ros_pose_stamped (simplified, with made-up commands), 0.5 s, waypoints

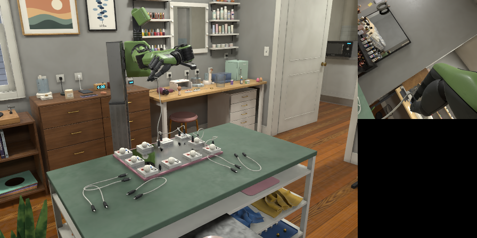R 129 -836 1232, -67 -19 -72, -43 -70 58, 1, tips 14 34 125, 16 56 127, 6 45 65, -10 43 58. Base. Camera 121 -2065 1415, 9 95 -29, 99 -10 -2
pose: {position: {x: 0.1287, y: -0.8355, z: 1.2318}, orientation: {x: 0.869, y: -0.322, z: -0.303, w: 0.221}}
gripper: {position: 0.0007}
thumb: {thumb_x: 0.0139, thumb_y: 0.0345, thumb_z: 0.1253}
index: {index_x: 0.0161, index_y: 0.0557, index_z: 0.1267}
middle: {middle_x: 0.0063, middle_y: 0.0447, middle_z: 0.0653}
ring: {ring_x: -0.0099, ring_y: 0.0426, ring_z: 0.0578}
base: {forward: 0.0000, left: 0.0000, turn_left: 0.000}

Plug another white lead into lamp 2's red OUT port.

pose: {position: {x: 0.0809, y: -0.8305, z: 1.2338}, orientation: {x: 0.839, y: -0.366, z: -0.356, w: 0.187}}
gripper: {position: 0.0000}
thumb: {thumb_x: 0.0148, thumb_y: 0.0450, thumb_z: 0.1222}
index: {index_x: 0.0178, index_y: 0.0446, index_z: 0.1229}
middle: {middle_x: 0.0063, middle_y: 0.0447, middle_z: 0.0654}
base: {forward: 0.0000, left: 0.0000, turn_left: 0.001}
